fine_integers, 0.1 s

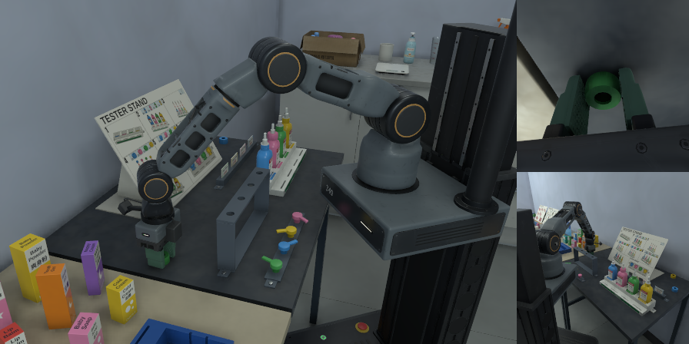R 602 -22 15, 0 0 -100, -63 -77 0, 32. Base. Camera 662 788 609, -30 -85 -44, -95 32 2
60240,-2175,1527,29569,-10591,11,3182,0,0,0

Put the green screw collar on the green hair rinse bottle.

60243,-2172,2519,29569,-10595,8,2288,-15,-2,1
